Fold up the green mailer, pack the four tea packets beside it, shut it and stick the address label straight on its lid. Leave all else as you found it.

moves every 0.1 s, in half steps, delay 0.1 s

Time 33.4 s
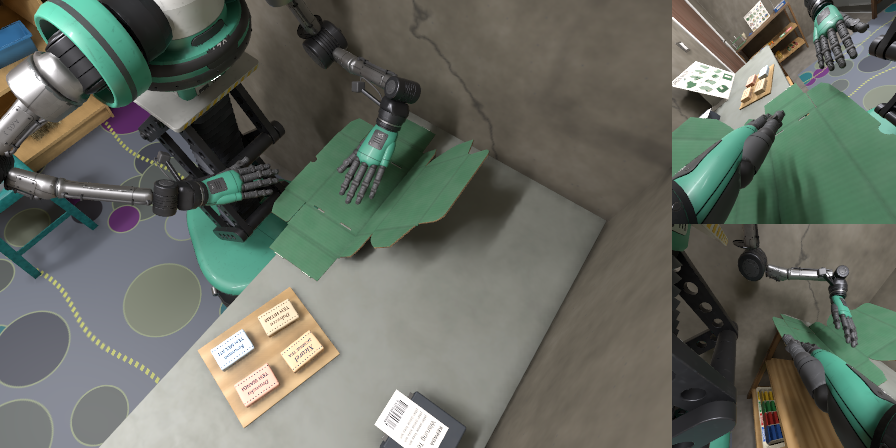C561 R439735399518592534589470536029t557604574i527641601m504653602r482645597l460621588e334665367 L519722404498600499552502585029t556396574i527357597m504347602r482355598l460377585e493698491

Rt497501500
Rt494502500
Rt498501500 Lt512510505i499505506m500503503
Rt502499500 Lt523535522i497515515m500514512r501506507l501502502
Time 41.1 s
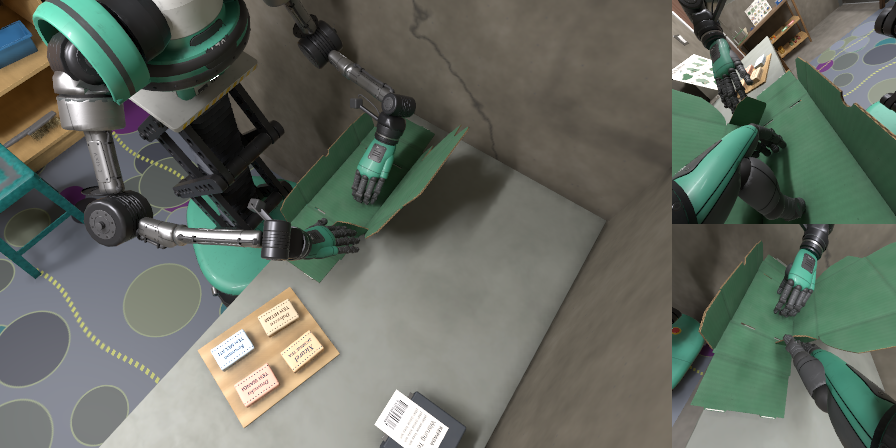C561 R487727350492599493580510559028t556604574i525641600m504653602r482645598l460623585e394688352 L520735404500600498550502587076t516498624i521408626m504407625r487406621l473405607e490700492

R525518566507498492500i500501498
R531524552506500495500
R528522534505500496500i499500500
R517512512i500500499m501501499
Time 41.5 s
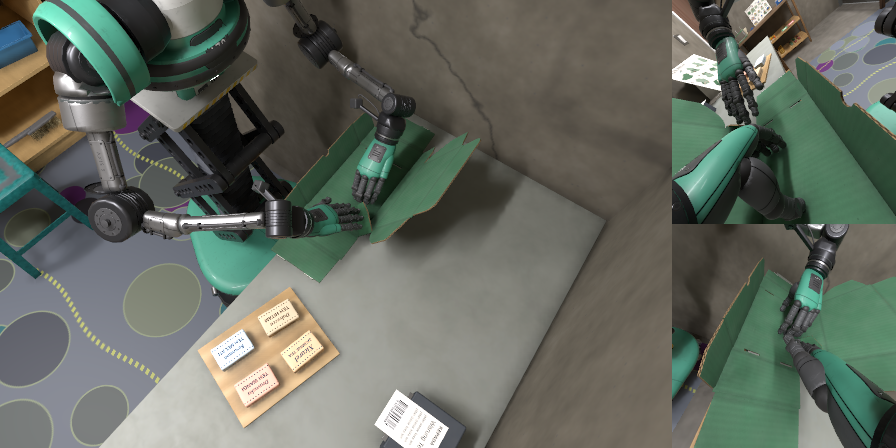C561 R491729364498600498580503560028t556604574i527641600m504653603r482645598l460623585e394692356 L520735404500600498550502587076t516498624i521408626m504407625r487406621l473405607e490700492

Ri500500499m501501499
hold
Ri500504495
hold
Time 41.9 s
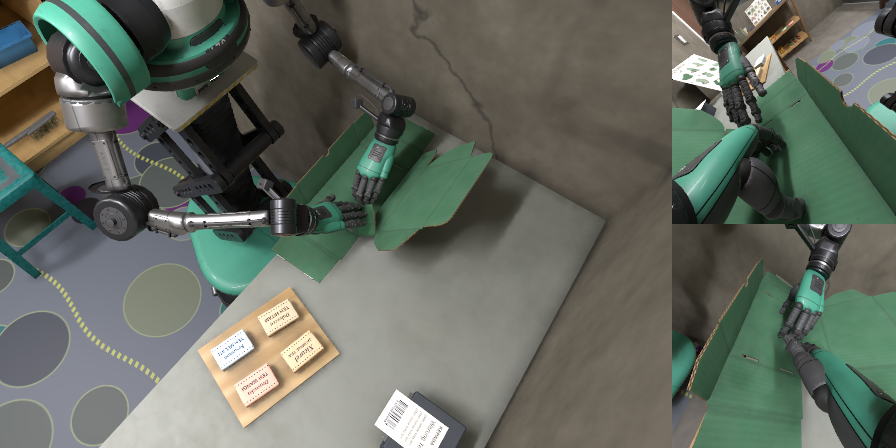C561 R493731366499600499580502560027t556604574i526638603m505654602r482645598l460623585e395692357 L520735404500600498550502587076t516498624i521408626m504407625r487406621l473405607e490700492

hold
R508504497
R508506497m499500500
hold
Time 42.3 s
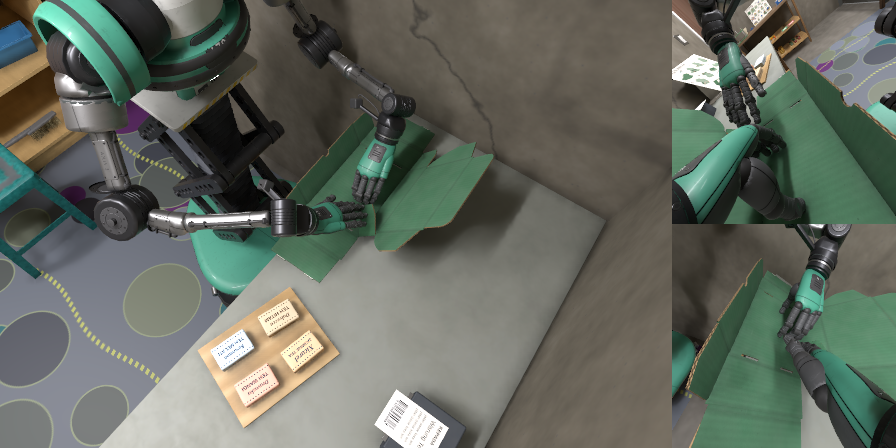C561 R493731366499600499580502560028t556604574i526640601m505654601r482645598l460623585e395692357 L520735404500600498550502587076t516498624i521408626m504407625r487406621l473405607e490700492

hold
hold
R494492479500500503500
R484480459496500505500m499499501
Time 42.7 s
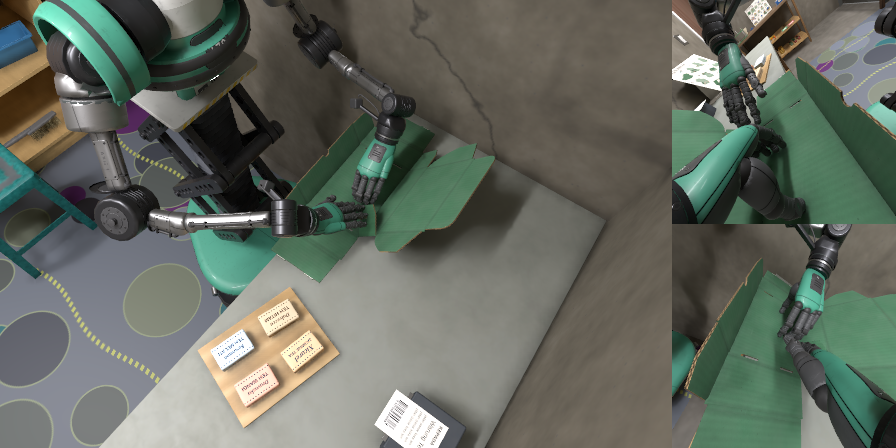C561 R493731366499600499580502560028t556604574i526640601m505654601r482645598l460623585e395692357 L520735404500600498550502587076t516498624i521408626m504407625r487406621l473405607e490700492

R481478442495500506500
R476480438493502510500
R452476453491502514500
R425474474489504518500
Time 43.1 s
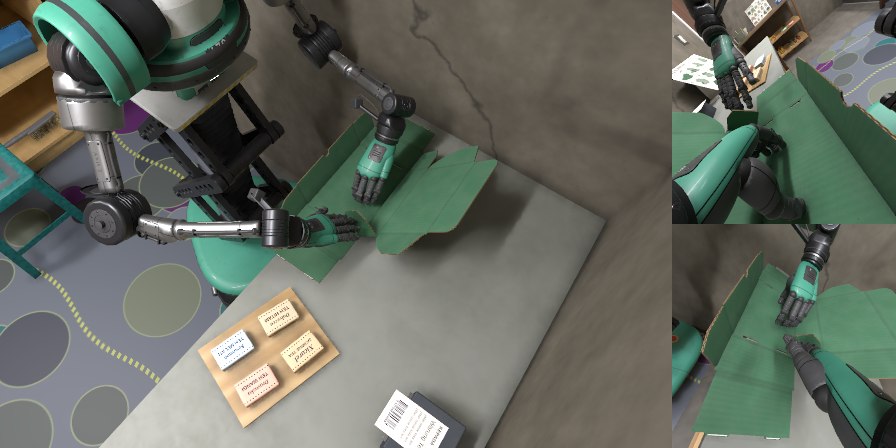C561 R487726354493600494580509559028t556604574i526640601m504653602r482645598l460623585e393689353 L520735404500600498550502587076t516498624i521408626m505407625r487406621l473405607e490700492

R407476490489504518500m501500500e429482486
R397480500489504516500
R393492508494504512500
R393506518
